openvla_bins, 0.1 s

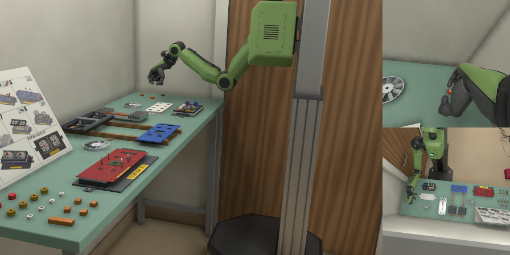R -183 -211 2029, -17 98 12, -69 -20 69, 14, tips 17 26 106, 17 68 107, 7 43 74, -10 40 66. Base. Camera 454, 3 -96 -28

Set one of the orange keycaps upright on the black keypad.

115 128 137 137 116 116 38 128 128 128 128 128 128 128 128 128 128 128 128 128 128 128
